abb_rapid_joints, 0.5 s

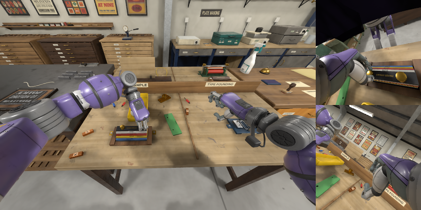R joints 14 48 10 132 51 -41 6, 479 -230 1054, 56 25 -79, 72 32 62, 28, tips 16 17 107, 16 76 108, 6 43 74, -10 40 66. L joints 93 27 -76 71 109 -97 -100, 466 85 945, 0 0 -100, 82 58 0, 15, tips 17 -30 124, 24 -60 124, 6 -61 125, -10 -43 56. Torso joints 469. Base. Head 0 42. Camera 152 0 1364, 74 0 -67, 0 -100 0
T_ROB_R: MoveAbsJ [13.7,48.2,9.6,132.3,50.8,-41.0,5.5], vmax, fine, tool0;
T_ROB_R: g_MoveTo 28.0;
T_ROB_R: Set_thumb [16.1,16.8,107.1];
T_ROB_R: Set_index [16.1,76.4,107.7];
T_ROB_R: Set_middle [6.4,43.2,74.3];
T_ROB_R: Set_ring [-9.9,40.5,65.5];
T_ROB_L: MoveAbsJ [92.7,26.7,-76.1,71.4,109.2,-97.0,-100.1], vmax, fine, tool0;
T_ROB_L: g_MoveTo 15.1;
T_ROB_L: Set_thumb [16.9,-30.3,124.3];
T_ROB_L: Set_index [24.0,-59.8,124.3];
T_ROB_L: Set_middle [5.6,-61.0,125.1];
T_ROB_L: Set_ring [-9.9,-42.8,55.5];
Set_torso [468.9];
Set_base [0.0,0.0,0.0];
Set_head [-0.1,41.9];

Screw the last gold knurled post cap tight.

T_ROB_R: MoveAbsJ [13.4,48.3,9.8,132.3,51.1,-40.8,5.4], vmax, fine, tool0;
T_ROB_R: g_MoveTo 28.1;
T_ROB_R: Set_thumb [16.1,16.7,107.2];
T_ROB_R: Set_index [16.0,76.5,107.7];
T_ROB_R: Set_middle [6.5,43.2,74.4];
T_ROB_R: Set_ring [-9.9,40.4,65.0];
T_ROB_L: MoveAbsJ [93.9,23.0,-77.5,68.0,107.9,-102.7,-108.0], vmax, fine, tool0;
T_ROB_L: g_MoveTo 0.4;
T_ROB_L: Set_thumb [14.4,-43.3,120.4];
T_ROB_L: Set_index [22.7,-57.4,124.1];
T_ROB_L: Set_middle [5.6,-56.4,123.3];
T_ROB_L: Set_ring [-9.9,-42.9,55.4];
Set_base [-0.1,-0.2,0.0];
